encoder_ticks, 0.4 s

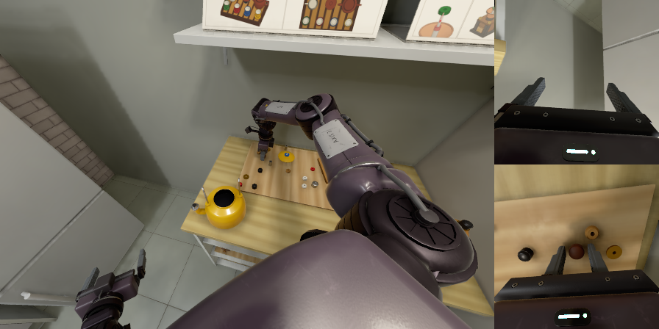R joints 88 39 -127 41 -61 27 -121, 579 -475 30, 0 1 -100, 65 -76 0, 39. L joints -42 10 -3 132 0 -27 0, 427 202 85, 88 -9 -47, 16 98 9, 110. Torso joints 802. Base. Head -35 48. Camera 119 -47 651, 55 -38 -74, -57 -82 0
3050,2497,598,2518,1356,2356,670,39,1567,2163,2015,3551,2047,1737,2050,110,802,0,0,2048,1649,2594

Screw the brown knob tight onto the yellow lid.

3050,2497,598,2518,1356,2356,670,0,1567,2163,2015,3551,2047,1737,2050,110,802,0,0,2048,1650,2594
